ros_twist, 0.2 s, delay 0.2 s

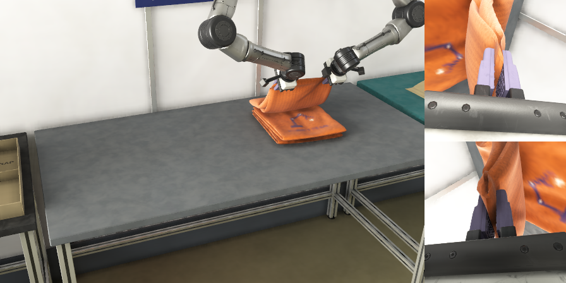R 2 -101 1001, 72 -4 -70, -70 4 -72, 7. L 12 106 1000, 71 -3 -70, 70 -3 72, 7. Base. Camera -1644 966 1718, 84 -30 -46, -34 -94 -1

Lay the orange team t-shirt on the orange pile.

right_twist: {linear: {x: -0.026, y: -0.004, z: -0.030}, angular: {x: -0.03, y: -0.03, z: 0.00}}
right_gripper: {position: 0.006}
left_twist: {linear: {x: -0.031, y: -0.001, z: -0.025}, angular: {x: 0.01, y: -0.03, z: 0.02}}
left_gripper: {position: 0.005}
cmd_vel: {linear: {x: 0.000, y: 0.000}, angular: {z: 0.00}}
